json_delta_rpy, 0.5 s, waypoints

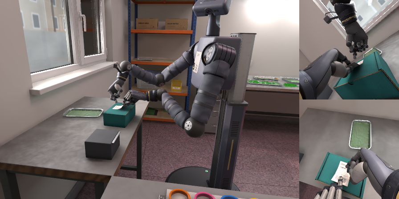R 577 9 111, -28 56 -78, 88 -17 -44, 0, tips 21 44 80, 17 48 124, 6 43 74, -10 40 66, -23 39 59. L 524 34 102, 71 7 -70, -70 0 -71, 0, tips 16 -42 123, 18 -52 125, 6 -45 63, -10 -43 56, -22 -42 51. Base. Camera 368 1098 467, 1 -95 -30, -100 -2 2

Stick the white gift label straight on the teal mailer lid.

{"right": {"position": {"x": -21.5, "y": 11.3, "z": -28.0}, "rotation": {"roll": 0.0, "pitch": 0.0, "yaw": 0.1}, "thumb": {"thumb_x": 0.2, "thumb_y": -0.4, "thumb_z": -0.2}, "index": {"index_x": 0.0, "index_y": -0.5, "index_z": 0.0}, "middle": {"middle_x": -0.1, "middle_y": -0.6, "middle_z": 0.2}, "ring": {"ring_x": -0.1, "ring_y": 0.1, "ring_z": -0.4}, "little": {"little_x": 0.0, "little_y": 0.0, "little_z": -0.1}}, "left": {"position": {"x": -0.5, "y": 1.2, "z": -9.4}, "rotation": {"roll": 0.3, "pitch": 0.5, "yaw": -0.1}, "thumb": {"thumb_x": 2.5, "thumb_y": -7.3, "thumb_z": -2.6}, "index": {"index_x": 1.1, "index_y": 10.5, "index_z": -4.2}, "middle": {"middle_x": 0.0, "middle_y": 0.0, "middle_z": -0.1}, "ring": {"ring_x": -0.2, "ring_y": -0.3, "ring_z": -0.2}, "little": {"little_x": 0.6, "little_y": 0.6, "little_z": 0.7}}, "base": {"forward": -0.1, "left": 0.0, "turn_left": -0.1}}
